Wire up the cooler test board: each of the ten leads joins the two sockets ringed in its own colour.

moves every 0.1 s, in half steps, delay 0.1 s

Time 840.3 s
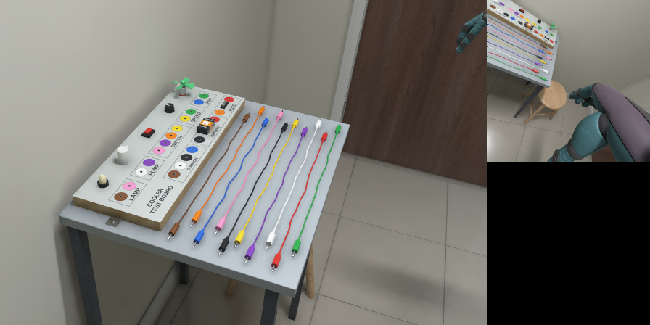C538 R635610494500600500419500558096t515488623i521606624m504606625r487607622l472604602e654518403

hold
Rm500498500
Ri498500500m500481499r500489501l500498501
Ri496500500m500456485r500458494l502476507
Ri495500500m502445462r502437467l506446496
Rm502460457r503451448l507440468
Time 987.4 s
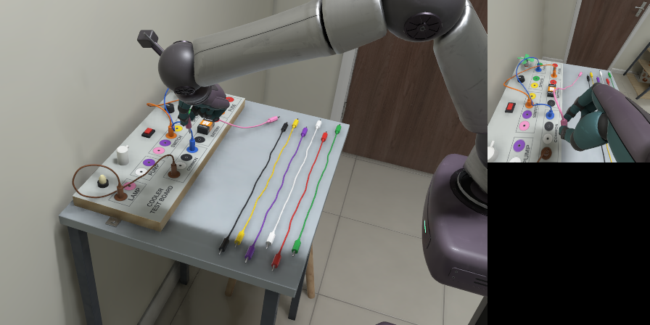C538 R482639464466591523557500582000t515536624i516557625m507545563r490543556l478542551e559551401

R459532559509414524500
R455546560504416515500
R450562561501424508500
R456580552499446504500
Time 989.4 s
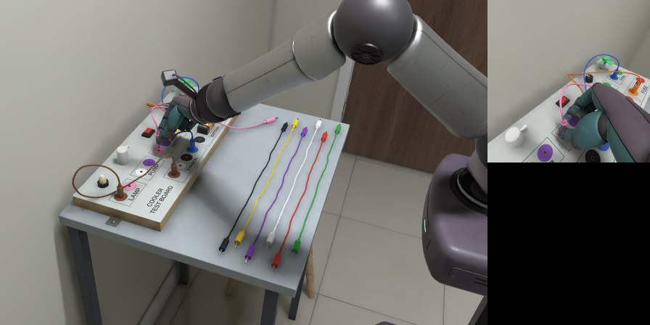C538 R466662479445583494489500599001t515535624i516557626m507544565r490543557l478541552e548563408

R503506507486500500500i501491497r500500499l500500499
R503506505488500500500
R502506502
R502508500t501508498m500500499
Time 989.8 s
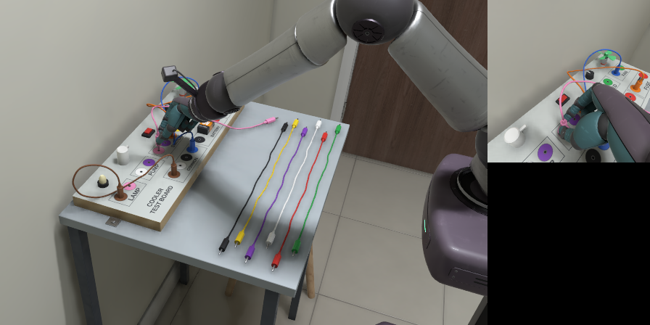C538 R466663480445583488489507599001t515535624i516557626m507545564r490543557l478541551e549560417

R502508498t501510497i502490496
R504510501t501512497i502488496l500501500
R504512501t501513495i502487495r500501499
R504514501t501515495i502485495
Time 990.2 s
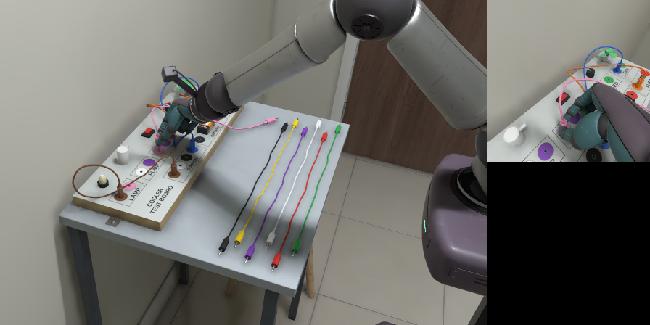C538 R466664480445583487489508599001t515535624i517557625m507545563r490543557l478541551e549560418

R504516501t501517494i502483493m500500499
Ri503482493
R502496500t502517494
hold
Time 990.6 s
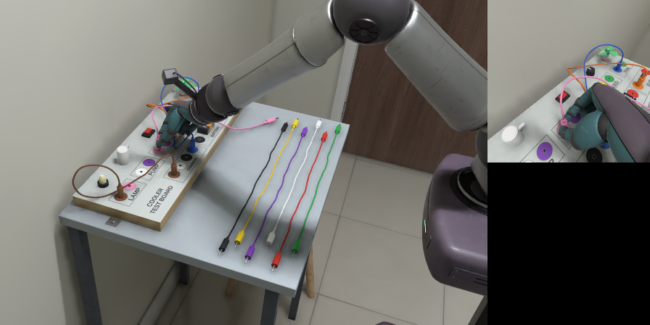C538 R466665480445583487489508599000t515536624i516556626m507545563r490543556l478542551e548561417

hold
hold
hold
hold
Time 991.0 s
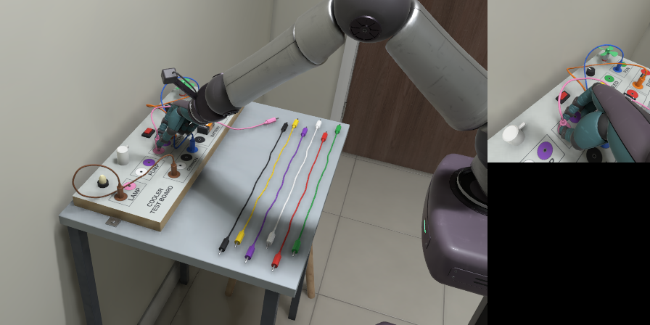C538 R466665480445583487489508599000t514536624i519556626m507545563r490543556l478542551e549560418

Rt502515495i499485494
Rt502510497i499489496
Rt502508498i499491497
Rt502508498i501491497
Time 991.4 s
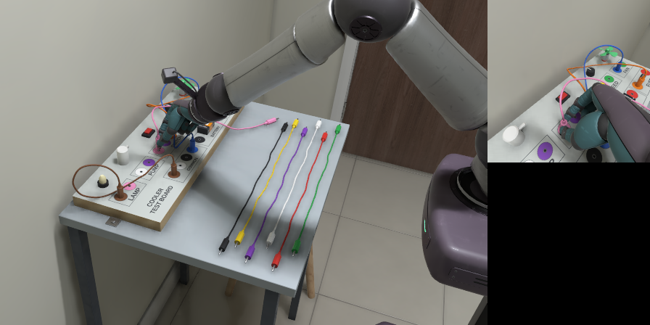C538 R466665480445583487489508599000t514536624i516557626m507545562r490543556l478542551e549560418

Rt502506498i501493497m500500502r500499501l500499501
R504502501t501501499i500499499m500499507r500498505l501497503
Rt501497500i499504500m500497508r500499506l501498507
R504500501t501496500i499505500m500499508r500498508l500499505
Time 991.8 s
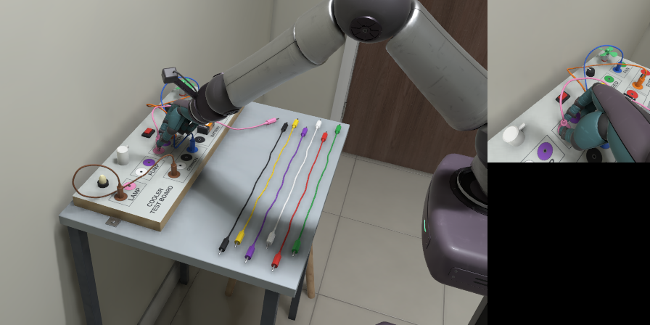C538 R466665480445583487489508599001t514535624i516558626m507544565r490542558l479541552e549560417

R500494500504500488500i499505500r500499505l500499504
R496488499508500473500i500502500m499501503r500499503l500500504
R492480501512498459500l500500504
R492474501515498452500r500500501l500500504
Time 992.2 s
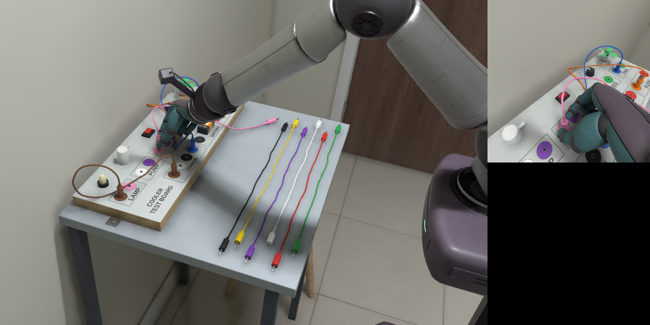C538 R466665479448584488489508599007t515531624i515563626m507543573r490540565l479539557e550559420

R492472499516498450500l500500501
R492476497514498449500l500500499
R496482497510498461500
hold
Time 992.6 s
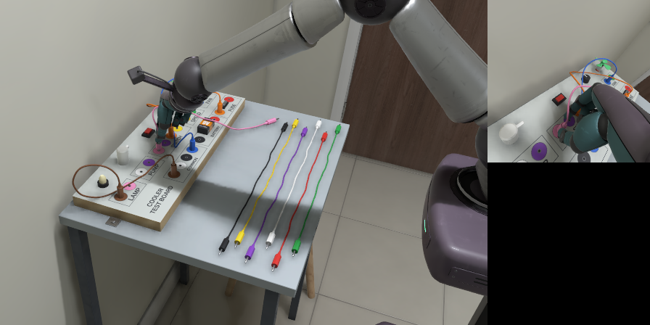C538 R466661480475597496490501599007t515531624i516563626m506543574r490540566l479539561e551559429

R502494500501500490500
hold
hold
hold
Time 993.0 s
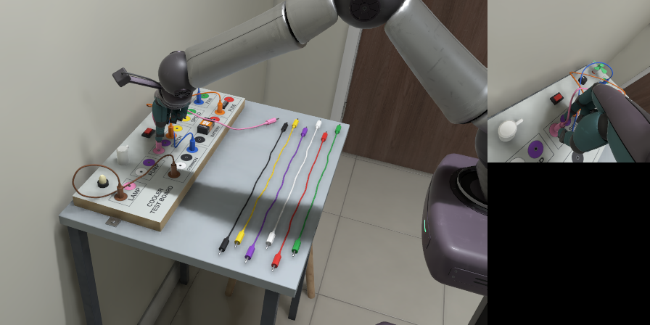C538 R466660479485599498489500599007t515531624i516563626m506543574r490540566l479539560e549561430

R502500502t500504500i500494500
R502502502
Rt500504500i500494499
Rt500504500i501494500
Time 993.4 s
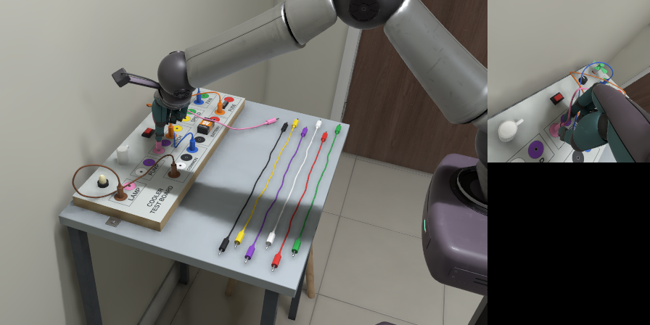C538 R466661480485599498490500599001t515534624i516557626m506543574r490540566l479539560e549561430

Ri501495500
R502500500t500504500i501495499
R502506500t500501500
R502512500t500506498i501492497m500500499r500500499l500500499
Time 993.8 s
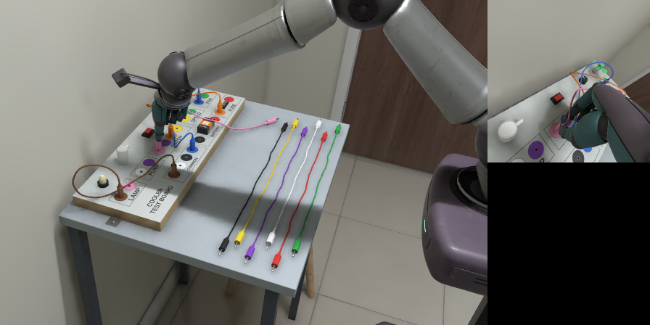C538 R465661480485599498490500599000t515536625i517554626m506543574r490540566l479539560e549561430

R502512500t501510496i502488496m501500497r500500497l500500497
R502510500t501512496i502487496l501500497
Rm500500497r500500497
Ri502487495m500500497r500500497l501501497
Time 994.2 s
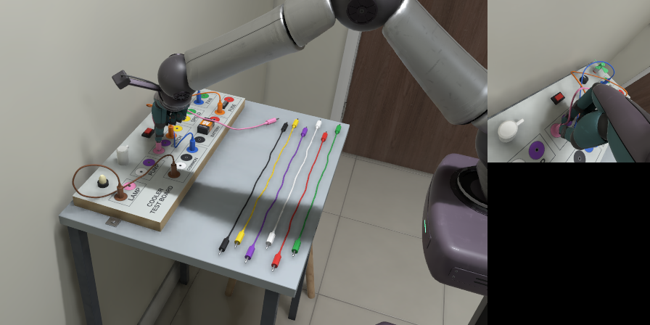C538 R465662480485599498490500599000t515537624i517552626m507544571r490540563l479539557e549562430

Rm500500497
Rt501513496m500500497r500500497l500500498
R504508501m500500497r500500497l500500498
R504516501
R504522501m500500497r499501498l500501498
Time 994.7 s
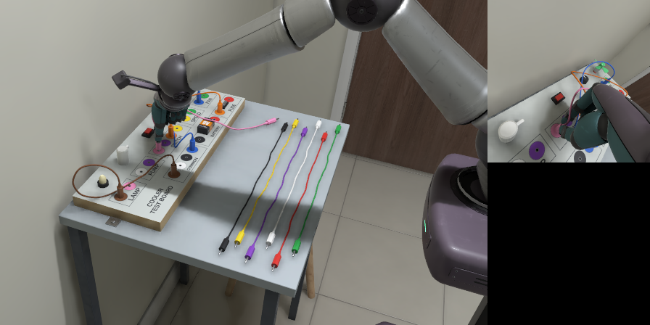C538 R465662480485599498490500599000t515536624i517551626m506544566r491540559l479540554e549562430

R504530499
R504534499
R504538499500500498500m500501499r500501499l500501499
R504536499
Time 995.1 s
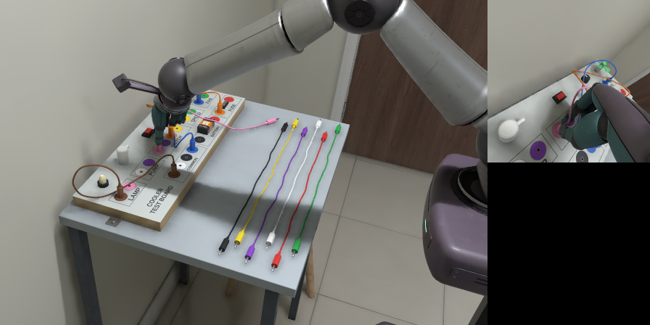C538 R465663480484599499489500599000t514536624i517551625m506544564r490541558l479541552e548563430

R504536499
R504532499m500501499r500501499
R504516499
R506504499
R504502501
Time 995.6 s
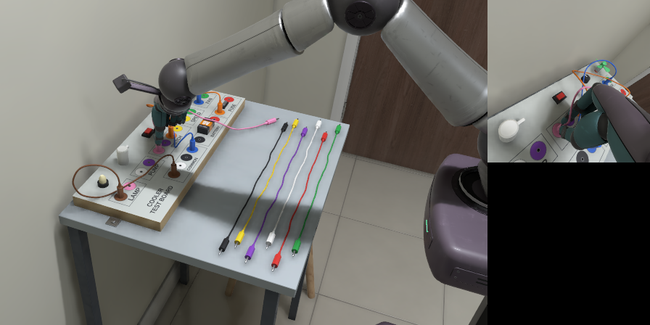C538 R465663480484599499489499599000t514536624i517551625m506545563r490542556l478542551e547563429

hold
hold
hold
R504498501
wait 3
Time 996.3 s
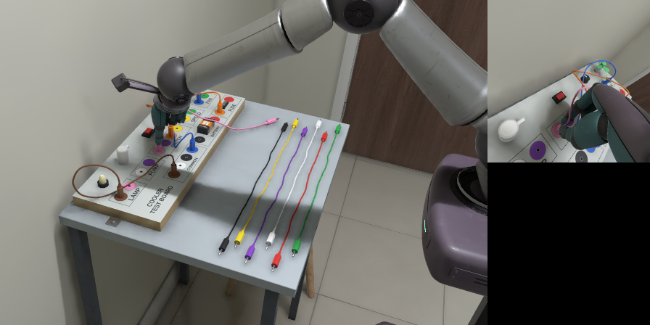C538 R465663480485599499489500599000t514536624i517551625m506545562r490542556l478542551e548563429

Rr500501500
Rt502508497i501494497m500499503r500500501l501499501
Rt501500499i499504499m500499506r500499504l501499504
Rt501495500i498511500m500498508r500499506l500499505
Rt500494500i498511500m500500506r500499505l500499504
Rt500494501m500501504r500500502
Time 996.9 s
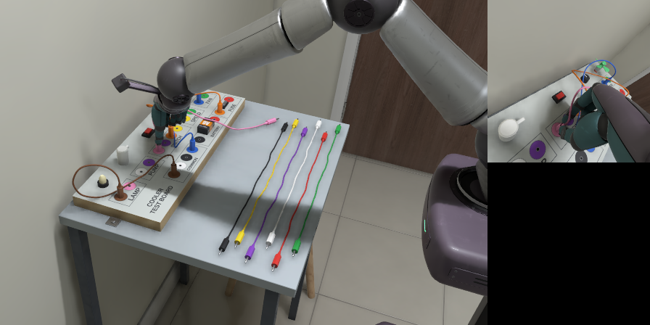C538 R465663480485599499489500599000t515535624i517554625m506544567r490542559l479541554e548562429

Rt500498500m500500502r500500502l500500502
Ri500501500m500500502l500500502
R502496500r500500502
R504484501m500500501r500500502
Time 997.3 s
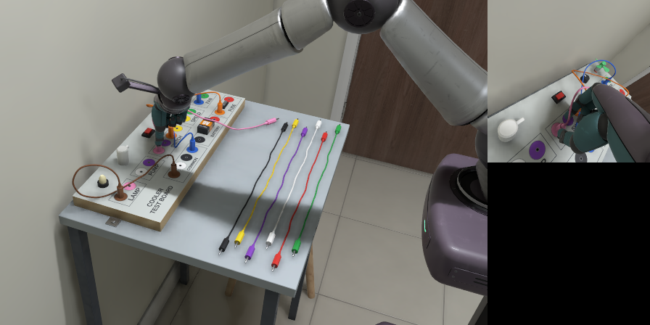C538 R465663480485599499489500599008t515530624i515563625m506544573r490541564l478540558e548562429

R508468501m500499501l501499501
R517444507r500499501
R532424517501498496500
R557418537502492484500
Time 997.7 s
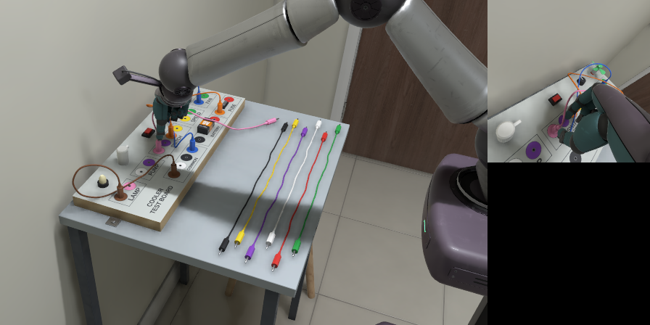C538 R466659480485599499489500599008t515530624i516563625m506544574r490541565l479539559e550560429

R583426557505484468500
R605444572509478453500
R617462582510474443500
R623478583515470438500
